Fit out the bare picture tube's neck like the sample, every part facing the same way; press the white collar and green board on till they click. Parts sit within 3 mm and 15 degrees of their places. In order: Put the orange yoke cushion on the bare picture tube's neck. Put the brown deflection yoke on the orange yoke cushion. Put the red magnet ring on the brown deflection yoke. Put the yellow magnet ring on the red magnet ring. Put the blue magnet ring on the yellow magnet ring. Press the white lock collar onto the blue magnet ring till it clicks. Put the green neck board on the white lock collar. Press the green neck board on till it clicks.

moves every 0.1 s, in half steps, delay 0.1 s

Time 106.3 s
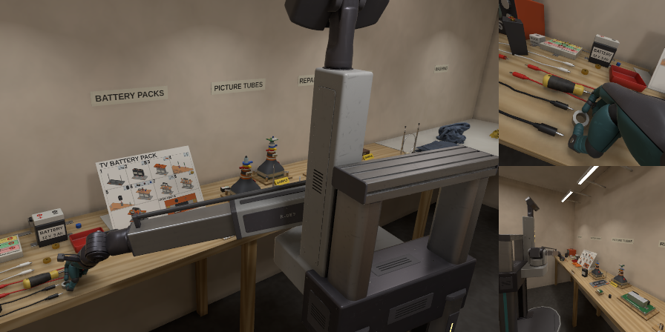C521 R359700496467592480448500585006t518527605i519566605m507531573r492528566l484531558e418649488

R507446508500502500500
R512430517500504500500
R526424531500504500500m500501498r499501498
R540426547500506500500
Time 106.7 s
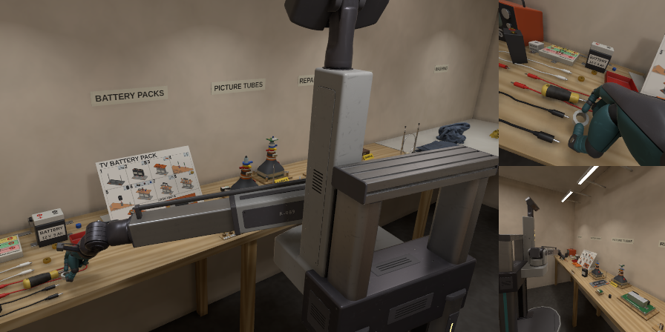C521 R361689498466592481450500586006t518528605i519566605m507531571r492528565l483531557e420638490

R555440563500508500500
R563454575500508500500
R571466583500508500500
R573472584500506500500
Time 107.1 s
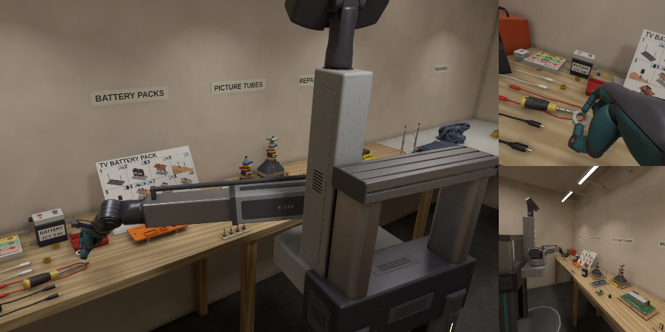C521 R372677511465592482454500589007t518528605i519566605m507532569r492529564l483531557e432629501

R574476586500506500500
R574478586499508498500
R574478586499508498500
R574478586500508500500
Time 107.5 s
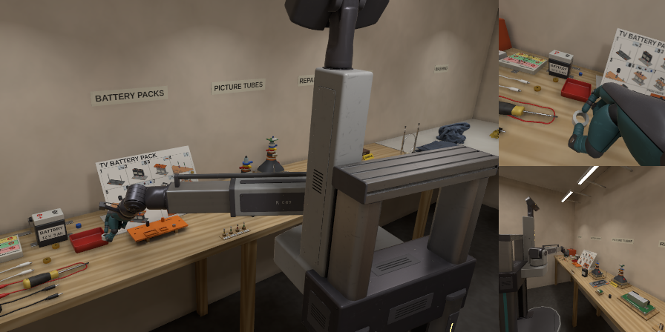C521 R387672528465592483459500591007t518528605i519566605m507532569r492529564l483531557e447625515

R574478586500508500500
R574478586502508499500
R574480586502508499500
R574478586500508500500
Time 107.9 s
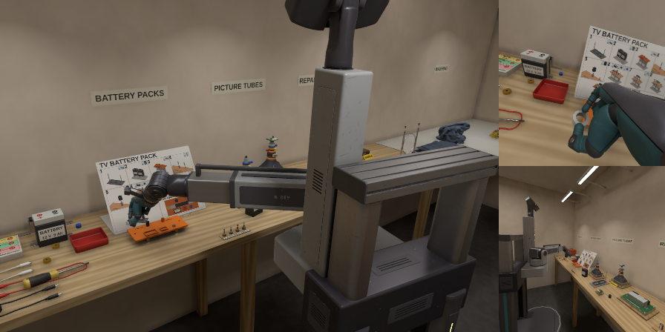C521 R402668546464592486463500593007t518528605i519566605m507532569r492529564l483531557e461621528

R572478587500506500500
R572478587500506500500
R574478586502508499500
R574478586502508499500
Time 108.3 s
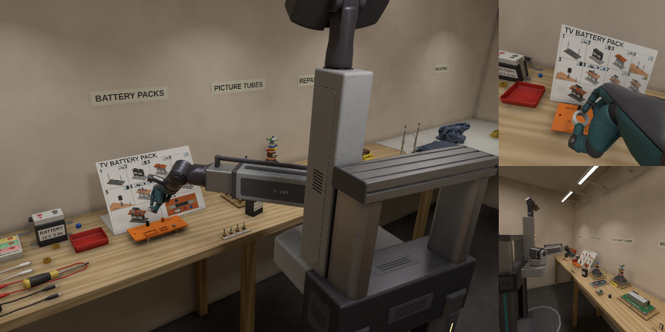C521 R417663564463592487468500595007t518528605i519566605m507532569r492529564l483531557e474618540

R574478586499508498500
R574478586499508498500
R574478586502508499500
R574478586502508499500
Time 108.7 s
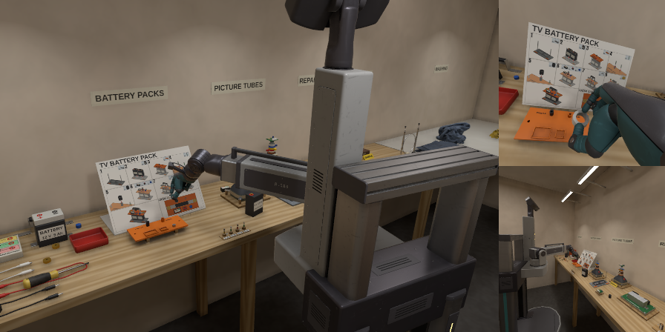C521 R432659581463592489473501596007t518528605i519566605m507532569r492529564l483531557e487614553

R574478586502508499500
R574480586500508500500
R574480586500508500500t501508496i501489494
R574478586500508500500
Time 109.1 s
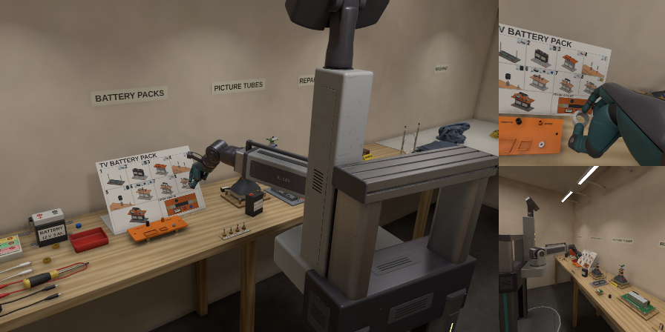C521 R448654599462592491478501598007t518528605i519566605m507532569r492529564l483531557e499610565

R574478586502506499500
R574478586502506499500
R574478586502508499500
R574478586500508500500
